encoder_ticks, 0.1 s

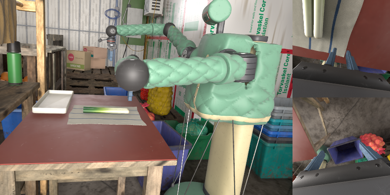R joints 12 112 -14 108 110 -82 12, 567 -684 236, 0 0 -100, 0 -100 0, 110. L joints 86 17 -91 123 -95 90 -78, 504 -129 61, 0 0 -100, -8 -100 0, 30. Torso joints 583. Base. Camera 771 1136 386, -27 -93 -24, -96 26 9
2182,3321,1885,3282,3297,1119,2186,110,3026,2242,1013,3446,967,3077,1155,30,583,0,0,2048

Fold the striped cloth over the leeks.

2182,3321,1886,3282,3297,1119,2187,110,3023,2227,1014,3454,965,3075,1178,26,583,0,0,2048
